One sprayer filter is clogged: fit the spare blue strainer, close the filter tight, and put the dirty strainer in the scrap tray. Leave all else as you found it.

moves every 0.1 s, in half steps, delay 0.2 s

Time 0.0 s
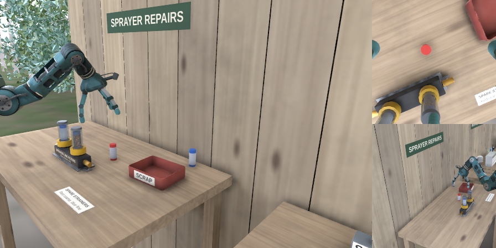C515 R420557503527596504492506401148t500416653i573542653m427542653e351540469

hold
R500494500
R500482500e500482500
R500466500e500464500
R500454500e502456500
R498450500e504456501
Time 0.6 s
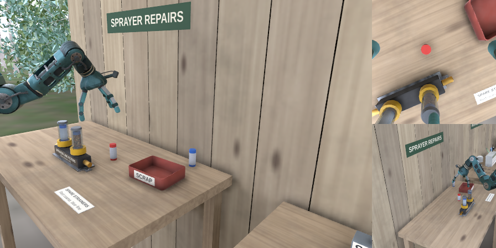C515 R420552503527596504492506401148t500416653i573542653m427542653e351536469

R500452500e502458502
R500458500e500460500
R500464500e498462500
R500474500e494464499
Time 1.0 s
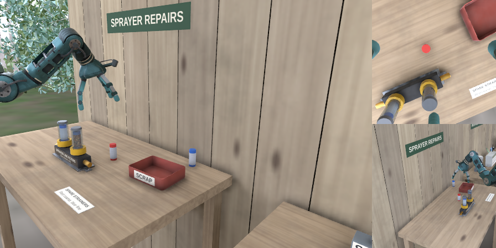C515 R420543503527596504492506401148t500416653i573542653m427542653e352529469

R500488500e494478499
hold
hold
hold
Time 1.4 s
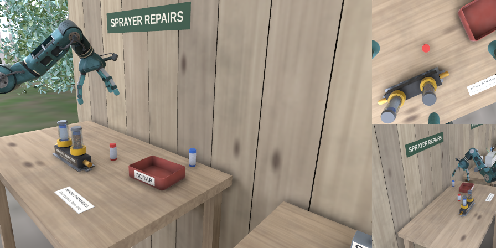C515 R420539503527596504492506401148t500416653i573542653m427542653e351522469

hold
B499500500
B490500500
B475500500
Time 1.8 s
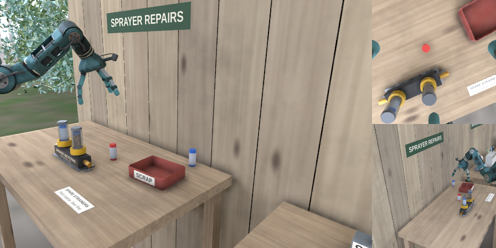C515 R420539503527596503492506401148t500416653i573542653m427542653e351522469

B461500501
B456500501
B459500500
B471500500
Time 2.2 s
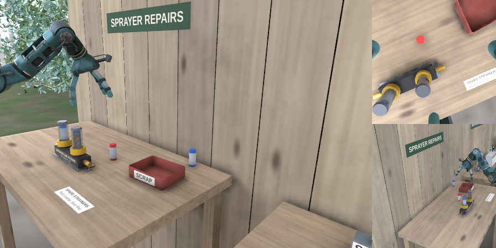C515 R412539492527596503492506400148t500416653i573542653m427542653e343522457

hold
hold
hold
hold
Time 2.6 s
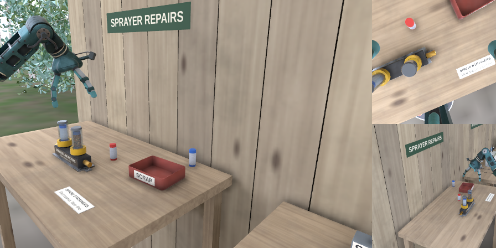C515 R407538484528596504492507401148t500416653i573542653m427542653e338522450

hold
hold
hold
hold
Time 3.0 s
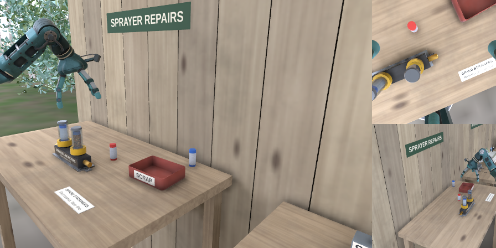C515 R408538485527596504492506401148t500416653i573542653m427542653e339522451

hold
hold
R487512508503514506500t500503500i497498500m503498500
R474524514506528513500t500509500i493496500m508496500
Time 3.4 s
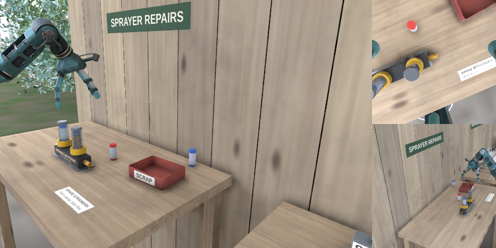C515 R408539486527596503492506401148t500416653i573542653m427542653e339522451

R471536521507538517500t500512500i490494500m510494500
R475544522505546521500t500510500i491495500m509495500
R479550523504550524500t500507500i491495500m509495500
R481552521503550522500t500505500i491495500m509495500
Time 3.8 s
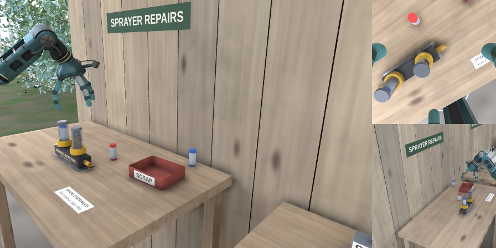C515 R402546489515599502464507407128t500428653i563536653m438536653e334524453

R482550515501544518500t500505500i491495500m509495500
R483544511500532514500t500506500i491495500m509495500
R489526506501516506500t500507500i490495500m510494500
Rt500508500i492495500
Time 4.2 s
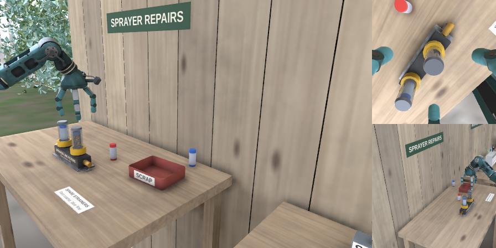C515 R398557493501600500436500423107t500435653i552530653m448530653e331525455

Rt500508500i496498500m504498500
R502500500500500500500t500508500i497498500m502499500
Rt500499500i497498500m503498500
Rt500507499i484491497m516491497
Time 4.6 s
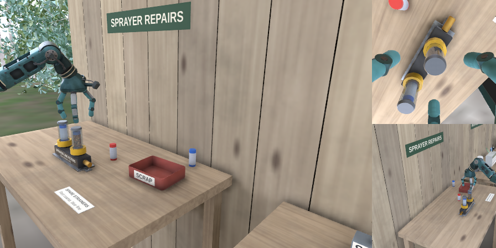C515 R397558493500600500434500425090t500445653i545526653m455526653e330526455

Rt500501500i500500499m501500500
Rt500504500i503502500
R496518503495502505500t500505500i502501501m498501501
R491546505490506512500t500509500i496498501m504498500
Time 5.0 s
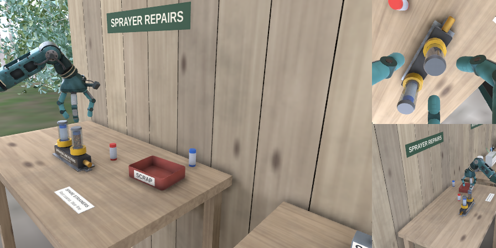C515 R398558493500600500434500425081t500448653i540523652m460523653e330526455

R491572505488508514500t500505500i496498500m504497500
R496586503491510509500t500505500i497498500m503498500
R498590502495512505500t500506499i492496499m508495499
R500588500496512501500t500511498i487492497m513492497
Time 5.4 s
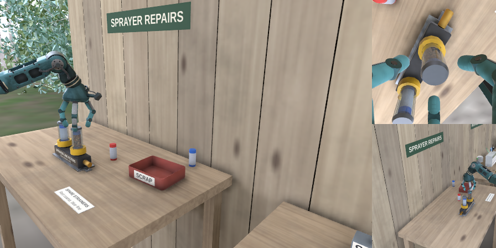C515 R396572494491599493430489429071t500455653i538522652m462522653e331525456

R500574500498510500500t500501500i501500500m499500500
R498556500498506500500
R500534500t500495501
R500514500500502498500
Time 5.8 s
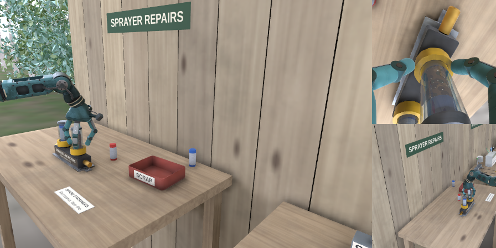C515 R396589494489599491425486435062t500460652i534519652m467519652e330525457

hold
hold
R500498500
Rm501500500
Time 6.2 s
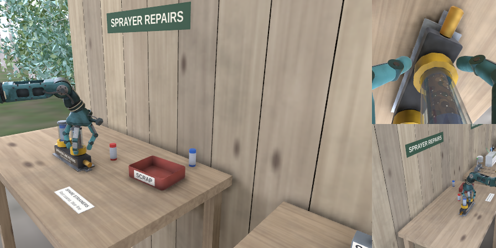C515 R396591494490599491425486436068t500458652i537521652m464521652e330525457

Rt500506500i495497500m505497500
Rt500512500i490494500m510494500
Rt500504499i495497499m505497499
R500500500500498500500t500511497i484491495m516491495
Rt500520492i472484487m526485487
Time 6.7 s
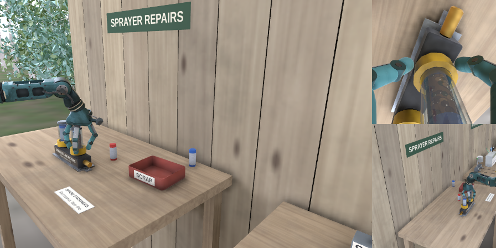C515 R396590494490599491425486436055t500465653i532519653m469518653e330525457

Rt500526489i467481483m531482483
R500498502500490500500t500524490
R500498502500478500500m530483484
R498498500500460500500
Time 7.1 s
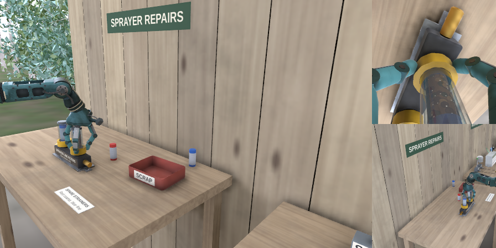C515 R396591494490599491426486434051t500467651i531518652m471517651e330525457

R498498500500440500500
R498498500500420502500
R498498500500404502500
R498498500500396500500
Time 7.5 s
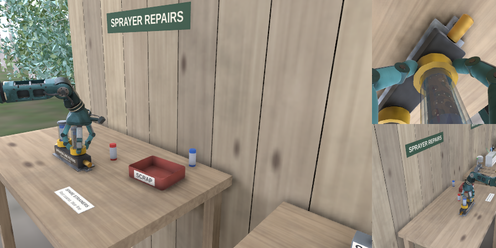C515 R396591494494599487454486412051t500467651i531518652m471517651e333524457

R500498500500392500500
R500498500500392500500
R502498500500392500500
R502498502500392500500
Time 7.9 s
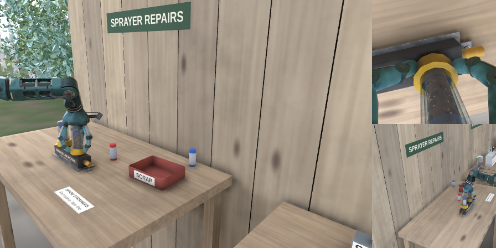C515 R395591494505599487530486406051t500467651i531518652m471517651e340519458

R502498502498392500500
R502498502498392500500
R503498504500390500500
R503496504500392498500
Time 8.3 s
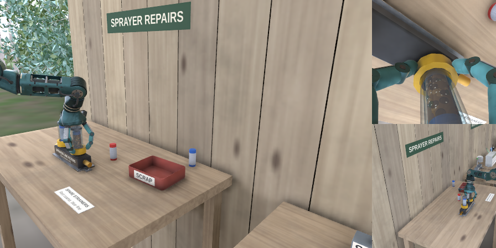C515 R395591493513599494589486457051t500467651i531518652m471517651e347512463

R503496504500392498500
R503498506498390498500
R503498506498390498500
R503496506500392498500
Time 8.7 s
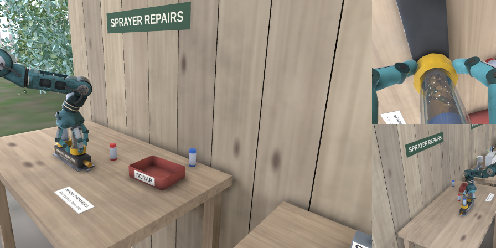C515 R395590493512599506593486535051t500467651i530518652m471517651e350507468

R501494506500392498500
R501492508500390498500
R501492508500390498500
R499490506499418496500
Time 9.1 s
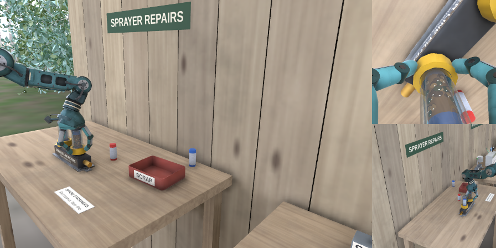C515 R396590493504599513538486591051t500467651i530517652m471517651e345511469

R499492504499462496500
R497492505
hold
Rt500522491i470482484m529484485
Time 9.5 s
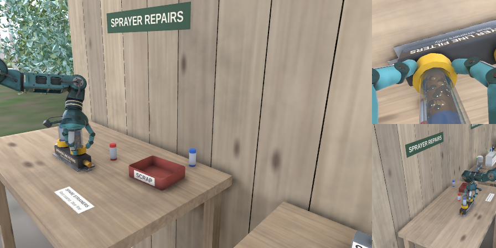C515 R396590493498599513493486599051t500467651i530517652m471517652e341514468

R497494505t500511497i485491495m515492495
R499498504t500499500i500500501m500500501
Ri501500500m499500500
R499500504502502498500t500499500i501501500m499501500
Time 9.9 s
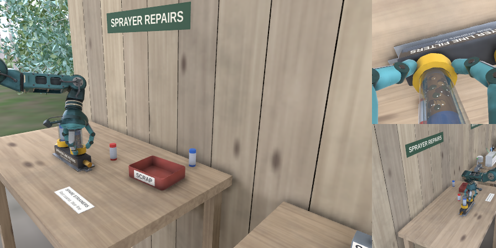C515 R396590493498599513492486599052t500466652i530517652m471517652e341514469

R498500502500532498500t500499499i502501499m499501499
R500502502500576500500t500499500i503502500m498501500
R500502502500604500500m498501500
R500500500500610500500m499501500
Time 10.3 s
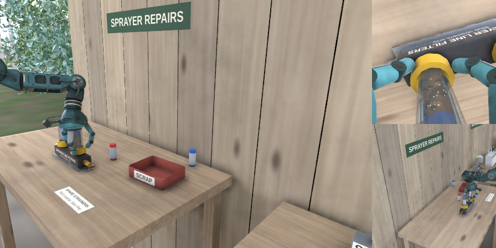C515 R395590494501599514510486599058t500462652i532518652m468518652e344511469

R500498500500612500500t500501500
R500498500500612500500t500501499
R500498500500612500500
R500500502500612500500
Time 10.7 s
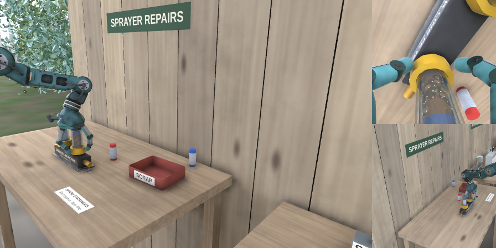C515 R396590494511599508580486559061t500461652i534519652m467519652e350506469

R500500500500612500500m499501500
R500500500502612500500t500500501
R500500500502612500500t500499501
R500500500500612500500i501501500
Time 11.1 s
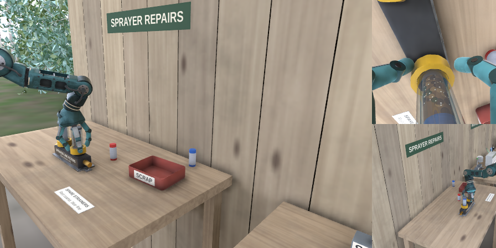C515 R396590494514599498598486490061t500462651i534520652m467519652e349509465

R500500500500612500500t500498500
R500500500502612500500m499501500
R500500500502612500500t500499500
R500502500500612500500
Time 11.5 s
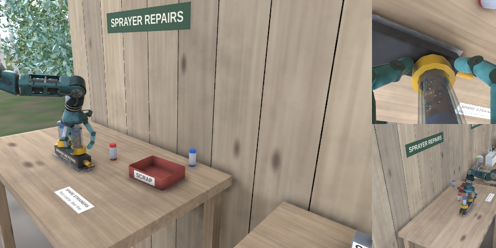C515 R396590494507599487548485413063t500460652i535520652m466520652e340519459

R500500502500582500500
R500500502502536500500
R500500500
hold
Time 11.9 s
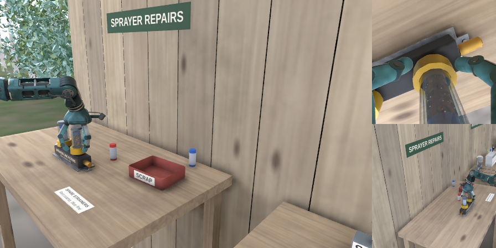C515 R396590494498599486482486403064t500460652i535520652m465520652e335523457

hold
hold
R498500498t500502500i498499500m502499500
Rt500504500i496498500m504498500
hold
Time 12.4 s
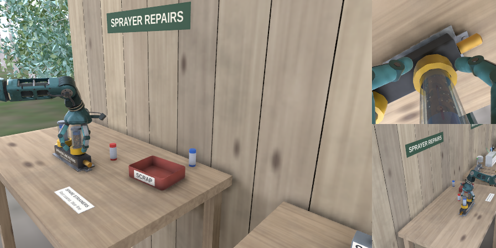C515 R396590494498599487482487403064t500460652i535520652m465520652e335523457

R500500500500492500500t500504500i496498500m504498500
R498500500498452500500t500501500i500500501m501500500
R498500500498408500500t500506499i491495498m508495498
R498500500500390500500t500515495i479488491m520489492
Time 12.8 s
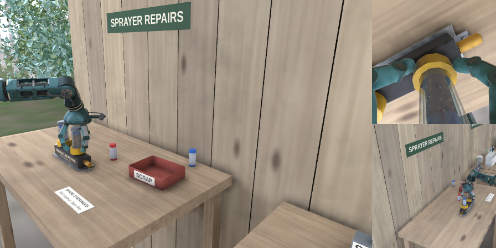C515 R396590494498599486489486402056t500464652i532518652m469518652e336522457

R500500500500386500500t500523491i470483485m528484486
R500498500500384500500t500520493i474485488m525485489
R500498500500386500500t500518494i477487490m523487490
R500498500500386500500t500517495i478488491m522487491
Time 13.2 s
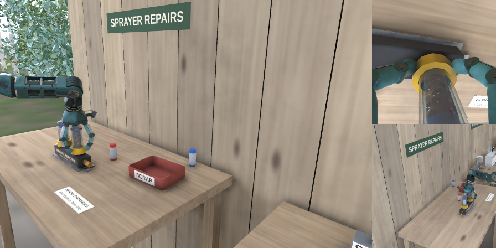C515 R396590493510599489565485425052t500466651i529517652m471517651e344516461

R500498500500386500500t500516495i479488492m521488492
R500498500498386500500i480488492m520488492
R502498500498386498500t500515495i481489492m519488492
R502498500500386498500
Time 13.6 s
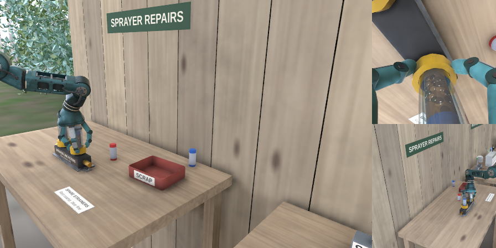C515 R396590493514599501599486500052t500466652i530517652m470517652e349508466

R502498502500384498500t500514496i482489493m518489493
R502498502500384498500m518489493
R502498502500386498500m518489493
R502498502500386498500i483490493m518489493
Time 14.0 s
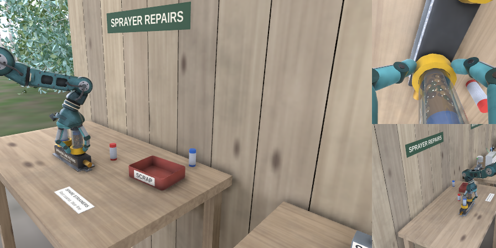C515 R396590493509599511564486575052t500465652i529517652m470517652e347509469

R503498504500384498500
R503498504500384498500
R501498504502386498500m517489493
R501498504502384498500m517489494
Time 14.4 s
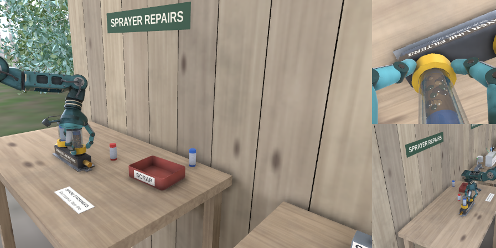C515 R396590493498599514495486599052t500465652i529517652m470517652e342514468

R501498504502384498500m517489494
R501496504502386498500m516489494
R499494504502386498500t500514496i484490494m516489494
R499494504504384497500m516489494
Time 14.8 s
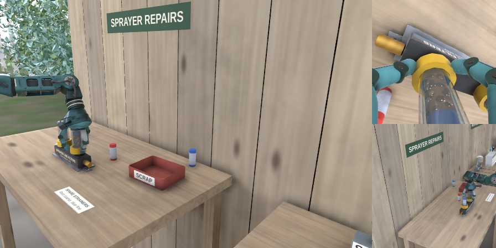C515 R396590493487599507416485552052t500465652i529517652m470517652e332522463

R499492504504392499500m516489494
R501492504502434498500m515489494
R500492502502476498500i484490494m515489494
Rt500513496i485490494m514489494
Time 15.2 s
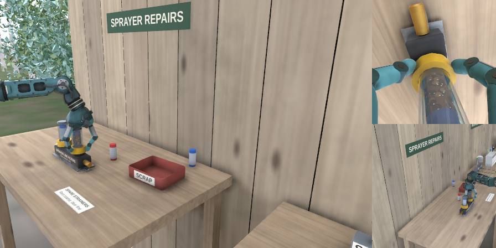C515 R396589493486599496404485476052t500465652i530517652m471517652e330525459

Rm514490494
R500494502t500510497i489493496m510492496
R500496502t500503499i496497499m504497499
R500498500t500499500i501500500m499500500
